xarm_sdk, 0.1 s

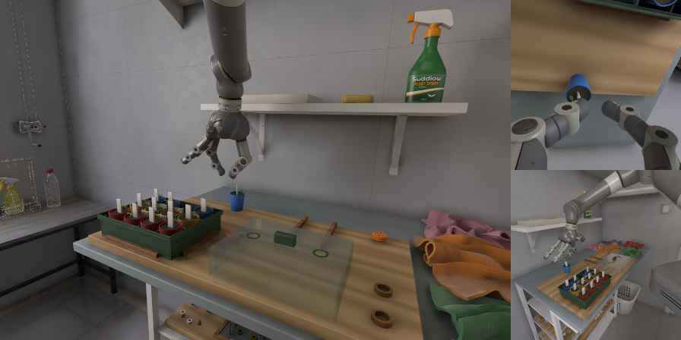R 559 421 149, 5 25 -97, -68 71 15, 13, tips 0 -19 175, 30 123 158, 0 17 178, -30 125 157. Base. Camera 326 -269 294, 42 89 -19, 91 -42 3
arm.set_servo_cartesian([558.9, 421.0, 149.1, 171.0, 12.0, -138.1])
arm.set_gripper_position(73)
arm.move_thumb(0.0, -19.1, 175.5)
arm.move_index(30.3, 123.1, 158.5)
arm.move_middle(0.0, 17.3, 177.9)
arm.move_ring(-30.3, 124.7, 156.9)
base.move(0.0, 0.0, 0.0)

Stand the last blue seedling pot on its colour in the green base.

arm.set_servo_cartesian([587.6, 426.2, 140.6, 171.2, 14.5, -128.1])
arm.set_gripper_position(72)
arm.move_thumb(0.0, -19.5, 175.6)
arm.move_index(30.3, 124.9, 157.3)
arm.move_middle(0.0, 16.9, 178.1)
arm.move_ring(-30.3, 124.3, 156.9)
base.move(-0.1, 0.0, 0.0)
